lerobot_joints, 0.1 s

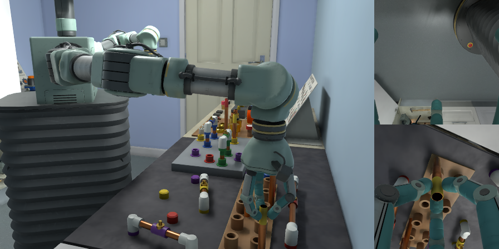R joints 96 69 -104 46 -114 102 -17, 445 -684 120, 0 1 -100, -78 62 0, 16, tips 0 -15 146, 14 8 147, -15 8 147. L joints 112 68 -97 135 -113 115 -61, 334 301 217, 0 0 -100, 0 -100 0, 142, tips 0 82 147, 71 -41 147, -71 -41 147. Torso joints 326. Base. Camera 181 -1216 441, 20 95 -25, 98 -21 0
{"right_j1.pos": 95.8, "right_j2.pos": 69.0, "right_j3.pos": -104.4, "right_j4.pos": 46.1, "right_j5.pos": -113.7, "right_j6.pos": 102.4, "right_j7.pos": -17.0, "right_grip.pos": 11, "right_thumb_x.pos": 0.0, "right_thumb_y.pos": -14.9, "right_thumb_z.pos": 146.5, "right_index_x.pos": 13.9, "right_index_y.pos": 8.2, "right_index_z.pos": 146.6, "right_middle_x.pos": -14.6, "right_middle_y.pos": 8.3, "right_middle_z.pos": 146.9, "left_j1.pos": 111.9, "left_j2.pos": 68.0, "left_j3.pos": -97.1, "left_j4.pos": 134.7, "left_j5.pos": -113.1, "left_j6.pos": 114.9, "left_j7.pos": -61.5, "left_grip.pos": 100, "left_thumb_x.pos": 0.0, "left_thumb_y.pos": 82.0, "left_thumb_z.pos": 146.6, "left_index_x.pos": 71.1, "left_index_y.pos": -41.0, "left_index_z.pos": 146.5, "left_middle_x.pos": -71.1, "left_middle_y.pos": -41.0, "left_middle_z.pos": 146.5, "t1.pos": 326.1, "forward.pos": 0.0, "left.pos": 0.0, "turn_left.pos": 0.0}

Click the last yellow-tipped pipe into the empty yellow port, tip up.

{"right_j1.pos": 95.5, "right_j2.pos": 69.0, "right_j3.pos": -104.3, "right_j4.pos": 46.1, "right_j5.pos": -113.5, "right_j6.pos": 102.1, "right_j7.pos": -16.8, "right_grip.pos": 8, "right_thumb_x.pos": 0.0, "right_thumb_y.pos": -12.3, "right_thumb_z.pos": 145.5, "right_index_x.pos": 10.4, "right_index_y.pos": 6.1, "right_index_z.pos": 145.1, "right_middle_x.pos": -11.6, "right_middle_y.pos": 6.3, "right_middle_z.pos": 145.4, "left_j1.pos": 111.9, "left_j2.pos": 68.1, "left_j3.pos": -97.1, "left_j4.pos": 134.7, "left_j5.pos": -113.1, "left_j6.pos": 114.9, "left_j7.pos": -61.5, "left_grip.pos": 100, "left_thumb_x.pos": 0.0, "left_thumb_y.pos": 82.0, "left_thumb_z.pos": 146.6, "left_index_x.pos": 71.1, "left_index_y.pos": -41.0, "left_index_z.pos": 146.5, "left_middle_x.pos": -71.1, "left_middle_y.pos": -41.0, "left_middle_z.pos": 146.5, "t1.pos": 326.1, "forward.pos": 0.0, "left.pos": 0.0, "turn_left.pos": 0.0}
